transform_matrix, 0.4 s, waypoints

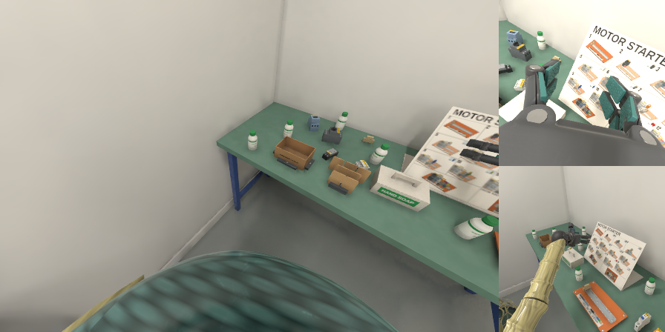R 692 -512 234, 90 14 -41, 12 -99 -6, 80. Base. Camera 125 24 557, 65 22 -73, 33 -95 0
matrix: 0.413 0.119 0.903 0.692 -0.010 -0.991 0.135 -0.512 0.911 -0.065 -0.408 0.234; gripper: 0.080
base: 0.000 0.000 0.000

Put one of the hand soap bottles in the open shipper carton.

matrix: 0.717 -0.132 0.684 0.630 -0.149 -0.988 -0.034 -0.538 0.681 -0.078 -0.728 0.207
